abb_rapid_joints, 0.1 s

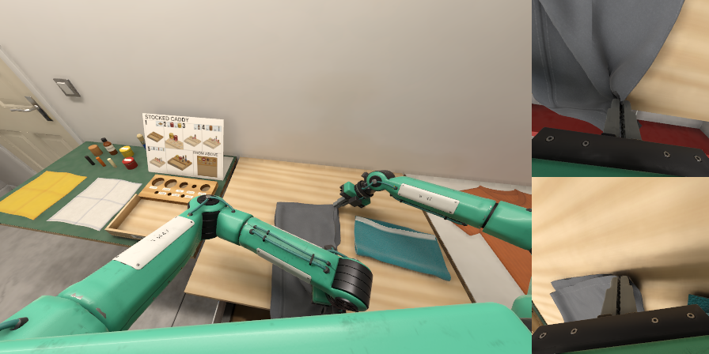R joints 57 65 -80 96 -84 51 42, 569 -344 183, 16 44 -88, -31 -83 -47, 2. L joints 61 -13 -102 108 61 -94 -69, 222 -185 211, 1 -1 -100, -22 -98 1, 4. Torso joints 677. Base. Camera 135 -9 820, 70 -4 -71, -6 -100 0
T_ROB_R: MoveAbsJ [57.4,65.3,-80.1,96.4,-84.5,51.2,42.3], vmax, fine, tool0;
T_ROB_R: g_MoveTo 2.4;
T_ROB_L: MoveAbsJ [61.3,-13.3,-101.5,108.3,61.3,-94.3,-69.3], vmax, fine, tool0;
T_ROB_L: g_MoveTo 4.0;
Set_torso [677.1];
Set_base [0.0,0.0,0.0];

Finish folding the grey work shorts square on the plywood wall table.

T_ROB_R: MoveAbsJ [57.3,65.3,-80.1,96.3,-84.4,51.1,42.2], vmax, fine, tool0;
T_ROB_R: g_MoveTo 3.1;
T_ROB_L: MoveAbsJ [62.6,-12.6,-100.0,109.5,63.1,-95.6,-69.9], vmax, fine, tool0;
T_ROB_L: g_MoveTo 3.9;
Set_base [0.1,0.0,0.0];
